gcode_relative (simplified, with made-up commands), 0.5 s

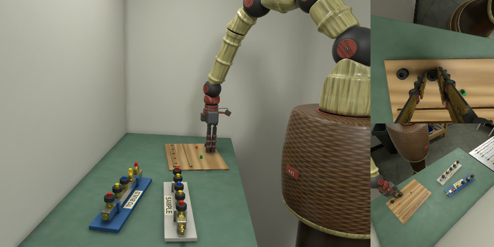R 269 -553 872, -1 1 -100, 12 99 1, 27. Base. Camera 771 769 1333, -27 -93 -24, -96 27 3

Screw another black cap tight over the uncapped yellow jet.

G91 G1 X42.5 Y36.4 Z76.0 A0.0 B-0.1 C21.0 S21.8
